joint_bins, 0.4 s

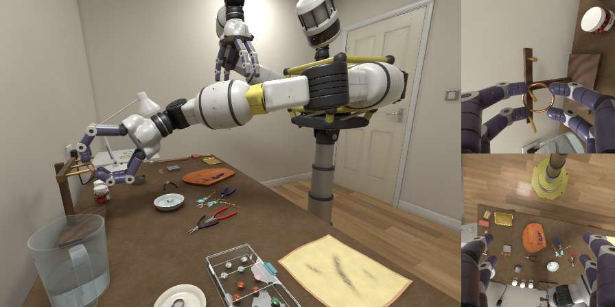R joints 118 12 -77 84 117 -110 -29, 571 0 509, 0 0 -100, -33 94 0, 202, tips 29 -117 235, 29 116 235, -29 116 235, -29 -116 235. L joints 89 25 -99 67 -151 53 -99, 1165 309 195, 88 17 -44, -43 -8 -90, 41, tips 30 34 211, 29 -33 210, -29 -31 211, -29 32 210. Torso joints 608. Camera 935 1043 381, -29 -93 -24, -95 31 -2

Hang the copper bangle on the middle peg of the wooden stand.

128 128 128 128 128 128 128 255 128 128 128 128 128 128 128 128 128 128 128 128 125 127 127 124 125 125 130 34 128 128 128 128 128 128 128 128 128 128 128 128 128
